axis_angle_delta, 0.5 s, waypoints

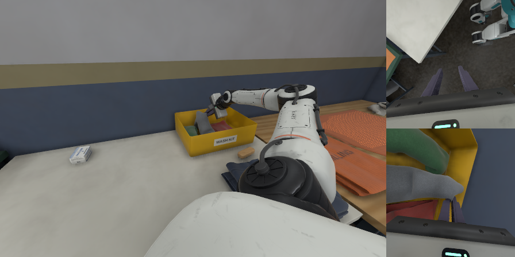R 371 -875 108, 61 -47 -63, 50 -39 78, 6. L 365 315 221, 15 -10 -98, -99 -1 -15, 51. Base. Head -66 29. Camera 107 -83 461, 36 -80 -48, -91 -41 0

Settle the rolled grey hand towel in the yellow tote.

right position: -1.6 1.0 -0.9; rotation: 0.35 0.51 0.79 3.1; gripper: 0.4
left position: 0.0 0.0 0.0; rotation: -0.01 -0.12 0.99 0.5
base: 0.0 0.0 -0.1
